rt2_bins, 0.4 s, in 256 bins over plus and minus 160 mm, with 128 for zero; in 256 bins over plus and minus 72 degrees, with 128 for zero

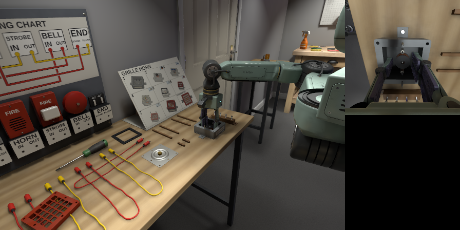R 637 -77 31, 0 0 -100, 98 21 0, 44. Base. Camera 131 483 449, 73 -52 -44, -60 -80 -6

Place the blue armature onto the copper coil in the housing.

0 128 128 139 128 128 128 161 128 128 128
